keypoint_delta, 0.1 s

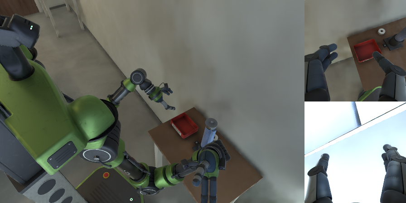R 104 547 157, -33 -22 -92, 26 91 -31, 126, tips 0 -75 146, 12 74 147, -12 74 147. L 73 864 768, 69 68 22, 15 16 -97, 86, tips 0 52 145, 12 -51 147, -12 -51 147. Camera 1797, -3 75 66, 100 4 0

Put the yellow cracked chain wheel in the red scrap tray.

R513523510609460510562461489t500500500m500500500 L533464441506494495489510503t500500500i500501500m500501500
